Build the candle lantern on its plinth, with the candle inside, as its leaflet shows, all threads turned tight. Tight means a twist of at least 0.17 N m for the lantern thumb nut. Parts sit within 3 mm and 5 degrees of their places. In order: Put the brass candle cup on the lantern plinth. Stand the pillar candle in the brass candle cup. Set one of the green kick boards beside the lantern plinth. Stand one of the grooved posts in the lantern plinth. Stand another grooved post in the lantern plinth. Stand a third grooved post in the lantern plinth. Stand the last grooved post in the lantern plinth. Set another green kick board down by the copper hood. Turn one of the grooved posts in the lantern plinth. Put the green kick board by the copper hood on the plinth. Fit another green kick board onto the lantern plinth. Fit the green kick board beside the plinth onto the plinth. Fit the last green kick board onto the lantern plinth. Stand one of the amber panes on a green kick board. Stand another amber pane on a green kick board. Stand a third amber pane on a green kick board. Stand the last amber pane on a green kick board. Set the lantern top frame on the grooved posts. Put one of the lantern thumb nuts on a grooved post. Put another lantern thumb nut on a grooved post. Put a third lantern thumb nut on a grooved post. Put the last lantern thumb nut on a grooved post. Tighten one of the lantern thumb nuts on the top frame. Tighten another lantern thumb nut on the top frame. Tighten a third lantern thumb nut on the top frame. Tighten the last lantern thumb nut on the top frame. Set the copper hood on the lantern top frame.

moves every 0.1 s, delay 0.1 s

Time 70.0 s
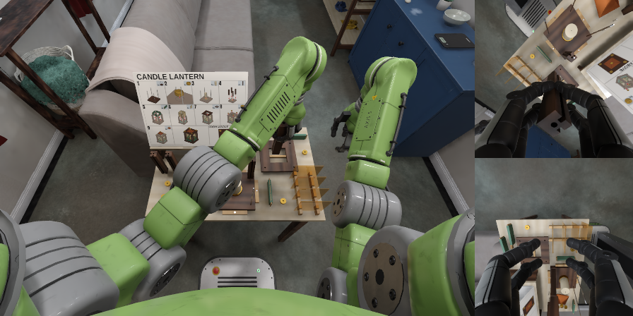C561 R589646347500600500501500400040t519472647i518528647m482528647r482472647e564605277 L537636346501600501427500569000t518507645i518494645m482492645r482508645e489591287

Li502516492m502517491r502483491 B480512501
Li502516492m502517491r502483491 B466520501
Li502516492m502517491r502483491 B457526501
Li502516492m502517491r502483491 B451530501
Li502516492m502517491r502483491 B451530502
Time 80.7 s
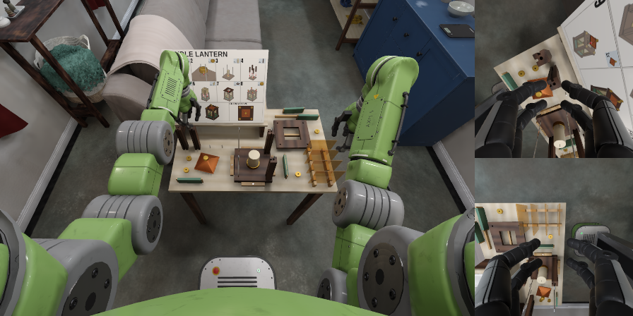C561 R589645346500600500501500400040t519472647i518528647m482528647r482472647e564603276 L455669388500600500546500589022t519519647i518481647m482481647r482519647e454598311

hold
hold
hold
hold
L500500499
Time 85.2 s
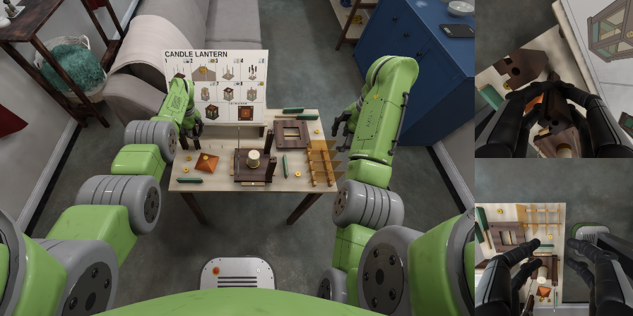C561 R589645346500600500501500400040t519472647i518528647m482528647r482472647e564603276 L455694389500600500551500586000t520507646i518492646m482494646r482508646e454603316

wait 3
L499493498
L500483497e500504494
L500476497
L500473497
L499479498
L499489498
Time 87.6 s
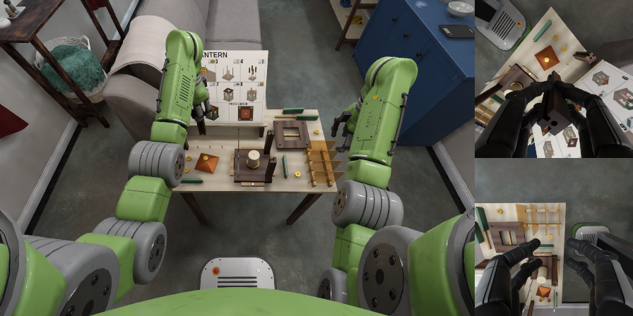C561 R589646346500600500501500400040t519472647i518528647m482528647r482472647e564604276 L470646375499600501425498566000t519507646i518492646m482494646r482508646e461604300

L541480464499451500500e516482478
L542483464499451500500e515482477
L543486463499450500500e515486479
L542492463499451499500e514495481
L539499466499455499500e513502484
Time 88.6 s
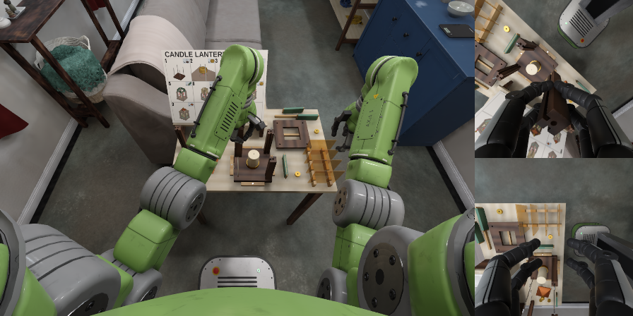C561 R589645347500600500501500400040t519472647i518528647m482528647r482472647e563603277 L504640347499600499423498436000t519507646i518492646m482494646r482508646e472601282

hold
hold
hold
L500499499
L499500500
Li501519490m501517491r501481490
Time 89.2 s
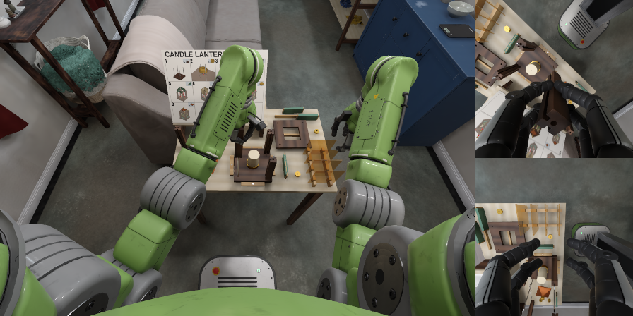C561 R589645347500600500501500400040t519472647i518528647m482528647r482472647e563603276 L504640347499600499424498435000t519507646i518492646m482494646r482508646e472601282

hold
Li501519491m501517491r501481491
hold
L499499498501499500500
L498499497501498499500
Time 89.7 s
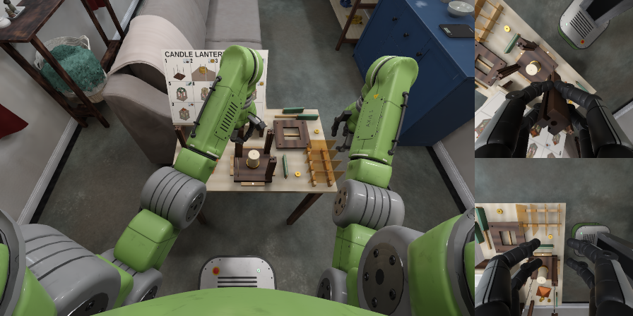C561 R589645347500600500501500400040t519472647i518528647m482528647r482472647e564603276 L504641347499600499424498435000t519507646i518492646m482494646r482508646e472601282

L498501497501498499500
L498505497i501518490m501517491r501481490
L498508498i501519490m501517491r501481490e499503498
L499508499i501519490m501517491r501481490e499501499
Re501503502 L499506499i501518491m501517492r501481491e499500499
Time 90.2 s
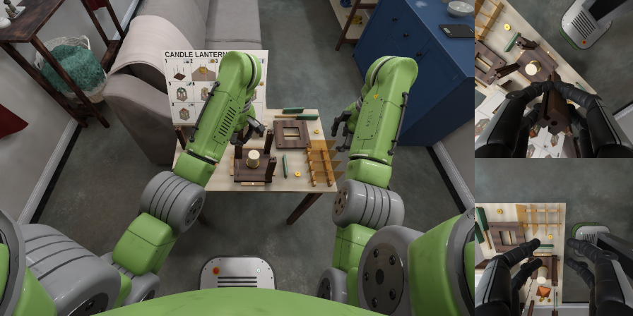C561 R589646347500600500501500400040t519472647i518528647m482528647r482472647e564604276 L504643347500600500425500434000t519507646i518492646m482494646r482508646e471603281

Li501518491m501517492r501481491
L499500499i501518491m501517492r501481491
Li501518490m501517491r501481490
Li501518490m501517491r501481490
L499506498i501518490m501517491r501481490
L499518498i501518491m501517491r501481490
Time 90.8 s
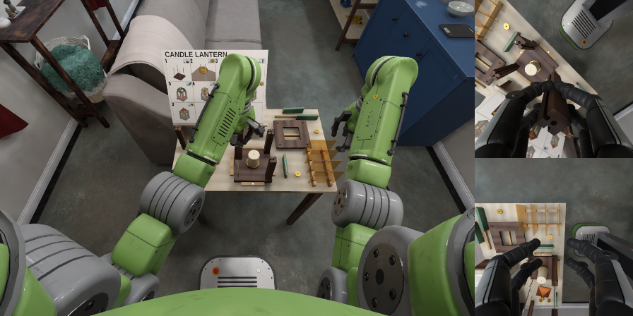C561 R589645347500600500501500400040t519472647i518528647m482528647r482472647e564604277 L504644347500600500425500434000t519507646i518492646m482494646r482508646e471603280

L499530498i501518491m501517491r501481490
L499536499i501518491m501517492r501481490
L499538499i501518491m501517492r501481490
L499538499i501518491m501517492r501481490
L499538498i501518490m501517491r501481490
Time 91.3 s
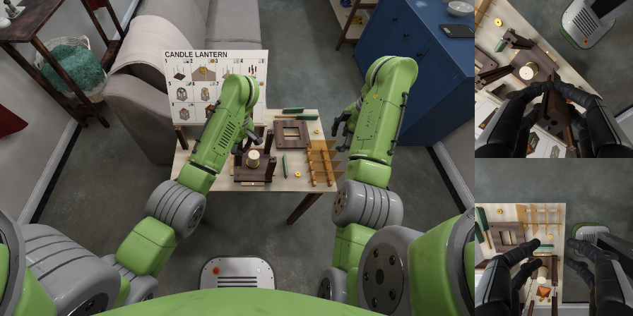C561 R589645347500600500501500400040t519472647i518528647m482528647r482472647e564604277 L504659347499600500425499434000t519507646i518492646m482494646r482508646e471612279

L499538498i501518490m501517491r501481490
L500538499i501518490m501517491r501481490
L500538499i501518491m501517491r501481490e499512498
L499535498i501518491m501517492r501481490
L499530498i501518491m501517492r501481490
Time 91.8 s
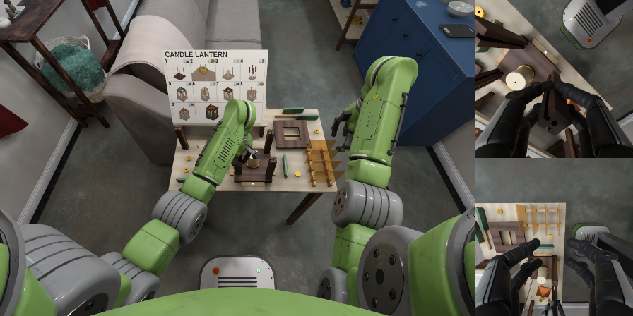C561 R589645346500600500501500400040t519472647i518528647m482528647r482472647e564604277 L504680347499600499425499434000t519507646i518493646m482494646r482508646e470622278

L500520499i501518491m501517492r501481490
L500508499i501518491m501517491r501481490
Li501518491m501517491r501481490
Li501518491m501517491r501481490
Li501518491m501517492r501481490
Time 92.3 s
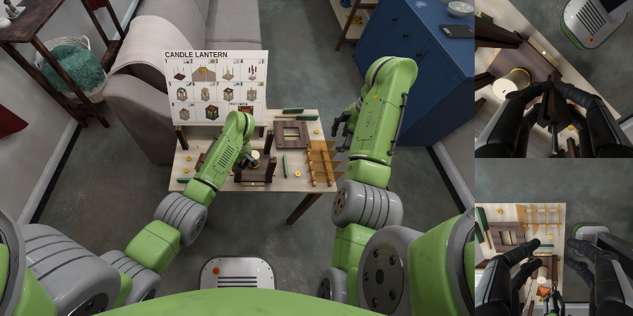C561 R589646346500600500501500400040t519472647i518528647m482528647r482472647e564604277 L504689347500600500425500434000t519507646i518492646m482494646r482508646e470625277

Lt499494497i501510496m501509496r501490496
Lt500499500i500501500m500501500r500499500
Lt500501500i500499500m500499500r500501500
Lt500501500i500498500m500499500r500501500
L499500499t500502499i500498499m500498499r500501499
Lt500502499i500498499m500498499r500502499
Lt499509500i500491500m500489500r500509500
Lt499511500i500490500m500487500r500511500
Lt499507501i500493501m500491501r500508501
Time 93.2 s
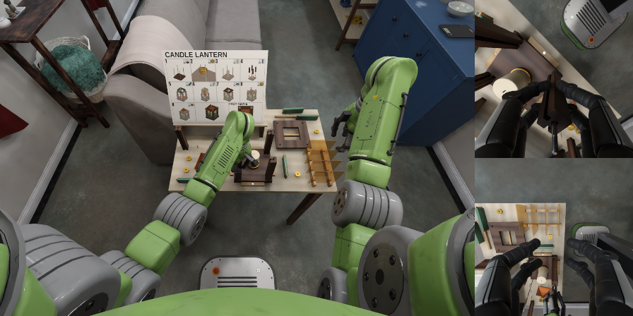C561 R589646347500600500501500400040t519472647i518528647m482528647r482472647e564604277 L504689347500600500425500434008t519512646i518488646m482489646r482513646e470625277

Lm500497500r500502500
hold
Lr500499500
L499490499
L499473499
L498456500500502500500
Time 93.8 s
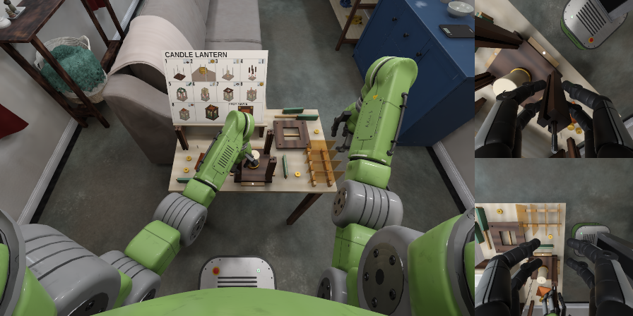C561 R589646347500600500501500400040t519472647i518528647m482528647r482472647e564604277 L504688347500600500425500434023t518519647i518481647m482480646r482519646e470625277

L497445500500506500500
L489444505500512500500
L477448514500518500500
L464457521499523501500
L456466527499525501500
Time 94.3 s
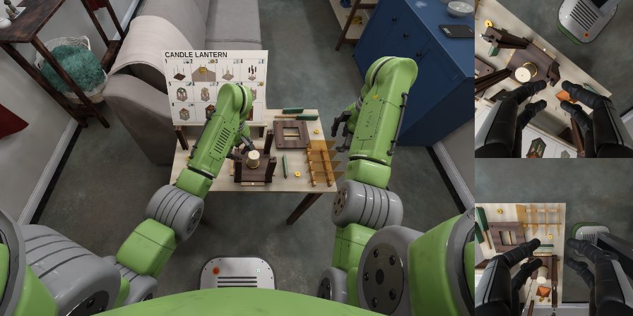C560 R589646347500600500501500400040t519472647i518528647m482528647r482472647e563604277 L500663350500600501416501446023t518519647i518481647m482480646r482519647e469614280

L452473530499525501500
L450477530500525500500e485472523
L450479530500525500500
L450481530500524501500
L450482530500524501500
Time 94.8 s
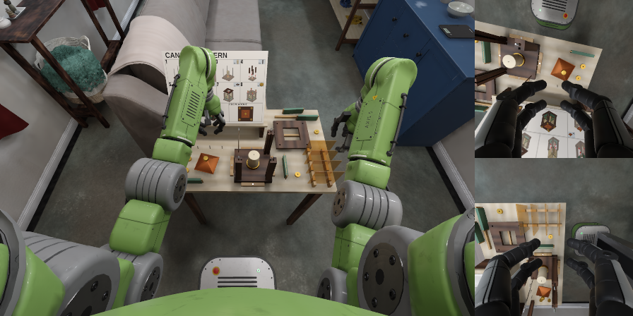C561 R589646346500600500501500400040t519472647i518528647m482528647r482472647e564605276 L476649365501600500401501488023t518519647i518481647m482480646r482519647e462601290

L449482531501525500500e481481528
Re500500502 L450482531501525500500e480486531
Re500499502 L450481530501525501500e479485532
L454480528501523501500
L461482523501519501500
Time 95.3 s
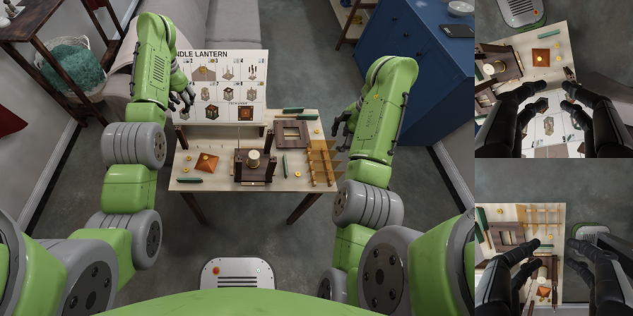C561 R589645346500600500501500400040t519472647i518528647m482528647r482472647e564603276 L450639382500600499405501532023t518519647i518481647m482480646r482519647e452589306

L474486514501513500500
L489492505
hold
L501499499501500501500
L501500499
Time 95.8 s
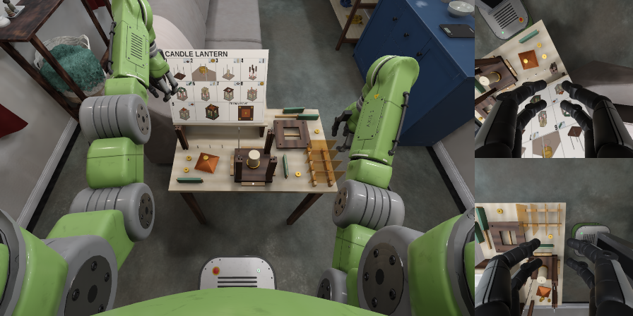C561 R589645346500600500501500400040t519472647i518528647m482528647r482472647e564603276 L439634389500600499413501550023t518519647i518481647m482480646r482519647e446581312

hold
R499501499 L500501498
R499506499e500500502 L500506498e500517503
R500513498e501517503 L500513498e500524503
R500521498e501528503 L500522498e500526503
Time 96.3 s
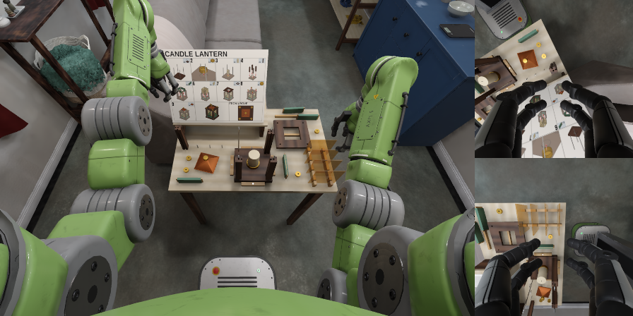C561 R589645346500600500501500400040t519472647i518528647m482528647r482472647e564603276 L439634389500600500413500550023t518519647i518481647m482480646r482519647e446583313

R500526499e501531503 L500526499e500526502
R500530500e500530502 L500530499e500529501
R499531499e500530502 L500531498e500529501
R499528498e500527501 L500528498e500527501
R499523498e500524502 L499523498e500524501
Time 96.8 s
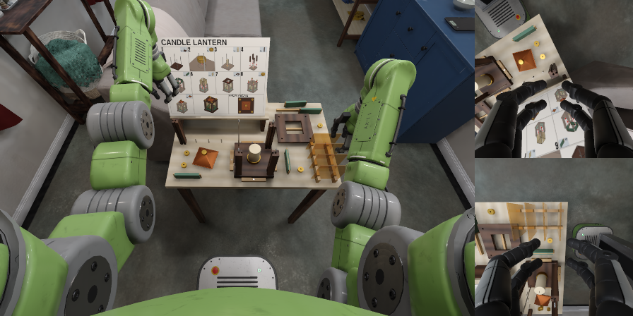C561 R589647346500600500501500400040t519472647i518528647m482528647r482472647e564606276 L439636389500600499413500550023t518519647i518481647m482480646r482519647e446586313

R500522498e501524502 L499522498e500523502
R500522499e501524502 L500522498e500523502
R500522499e501523502 L500521499e500522502
R500517499e501519503 L500516499e500518502
R500510499e501513503 L500510499e499512502
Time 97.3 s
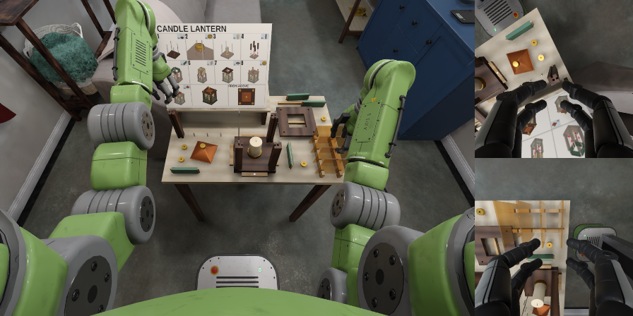C561 R589647346500600500501500400040t519472647i518528647m482528647r482472647e564606276 L439636389500600500413500550023t518519647i518481647m482480646r482519647e446586313

Re500506503
hold
hold
hold
hold
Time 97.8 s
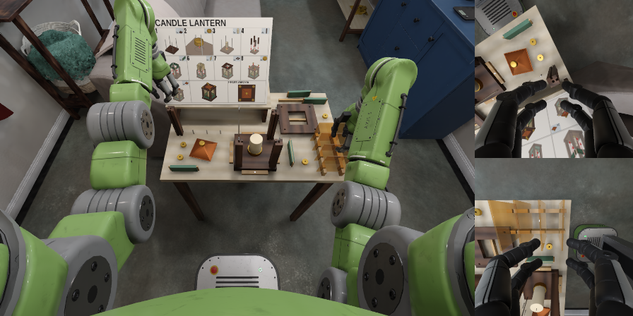C561 R589646346500600500501500400040t519472647i518528647m482528647r482472647e564606276 L439635389500600500413500550023t518519647i518481647m482480646r482519647e446586313

L501509498
L502518498501500499500
L502515497
L501505498
hold
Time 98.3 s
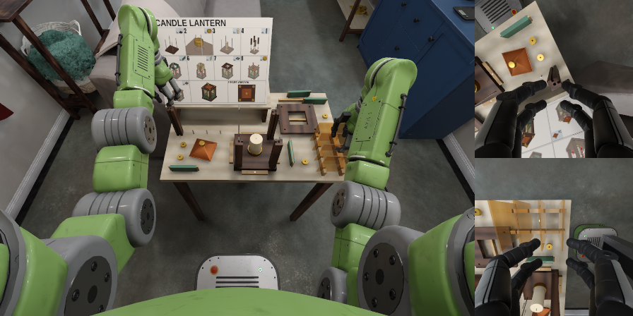C561 R589646346500600500501500400040t519472647i518528647m482528647r482472647e564606276 L440640389500600500413500550023t518519647i518481647m482480646r482519647e446590312

hold
hold
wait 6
L499510498
L498522498
L498530499
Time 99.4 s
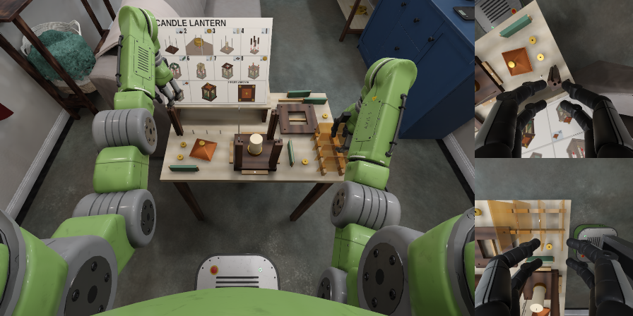C561 R589646346500600500501500400040t519472647i518528647m482528647r482472647e564606276 L440641389500600500413500550023t518519647i518481647m482480646r482519647e446590312

L499531499
L499532499
L500532498
L500529498
L500523498
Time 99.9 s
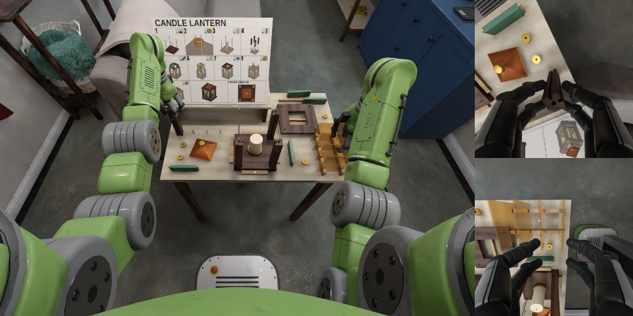C561 R589646346500600500501500400040t519472647i518528647m482528647r482472647e564606276 L439658389500600500413500550023t518519647i518481647m482480646r482519647e446599312

L500513499
hold
L500499499
hold
Lt500497500i500503500m500502500r500497500
Lt500494500i500505500m500505500r500495500
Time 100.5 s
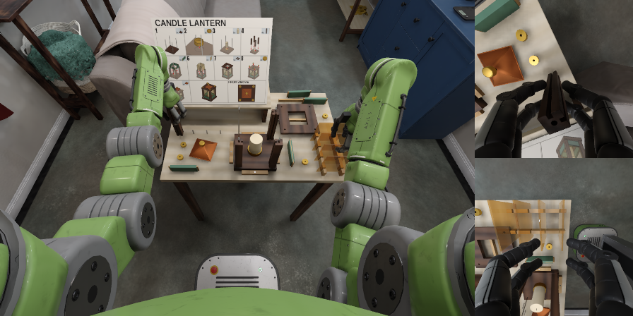C561 R589646346500600500501500400040t519472647i518528647m482528647r482472647e564606276 L440665389500600500413500550022t518519647i518481647m482480646r482519647e446602311

Li500505500
L500499499t500494500i500505500m500505500r500495500
Lt500494500i500505500m500505500r500495500
Lt500494500i500505500m500505500r500495500
Lt500499500i500505500m500505500r500495500
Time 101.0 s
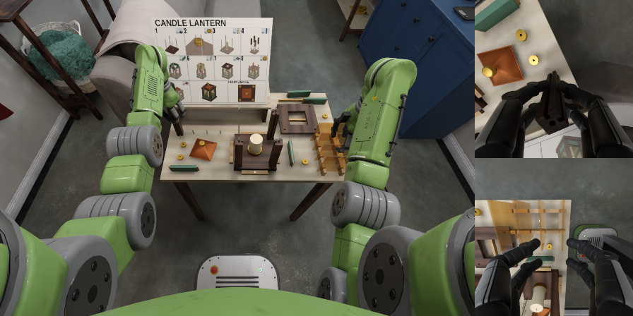C561 R589646346500600500501500400040t519472647i518528647m482528647r482472647e564606276 L440665389500600500413500550006t518510647i518488647m482487647r482512647e446602311

Li500505500m500499500r500495500
Li500505500r500495500
Lt500495498i500503498m500505498r500497498
Lt500490496i500509495m500514495r500491495
Lt500485493i500516491m500520491r500484491
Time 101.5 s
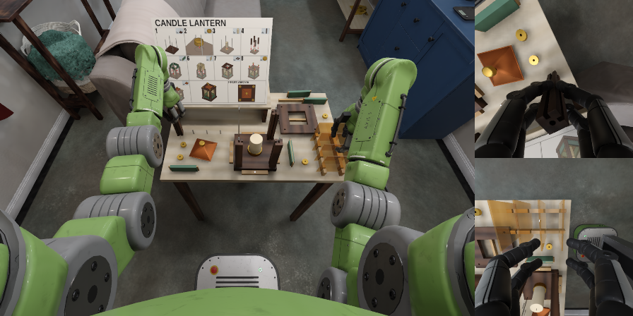C561 R589646346500600500501500400040t519472647i518528647m482528647r482472647e564606276 L440665389500600500413500550001t518509647i518492647m482488647r482508647e446602311

Lt500486493i500519490m500520491r500482490
Lm500518492r500482491
Lm500517492
Lt499488494
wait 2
L500497499
L500489499
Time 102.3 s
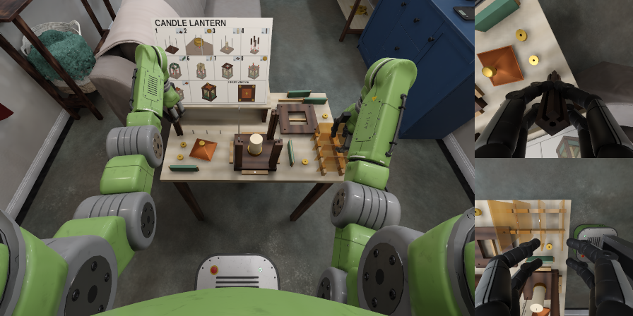C561 R589646346500600500501500400040t519472647i518528647m482528647r482472647e564606276 L440665389500600500413500550000t519507646i518493646m482492646r482507645e446602311

L500480498
L500474498
L500475498
L500484499
L500494499
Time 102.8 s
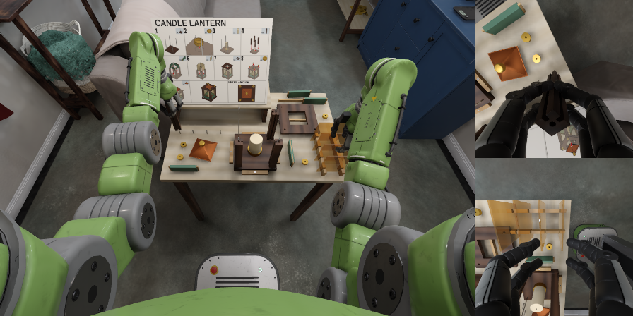C561 R589646346500600500501500400040t519472647i518528647m482528647r482472647e564606276 L440654389500600501413500550000t519507646i518493646m482492646r482507645e446599311

hold
hold
L513489496500493500500
L527478494500485500500
L538469493500478500500
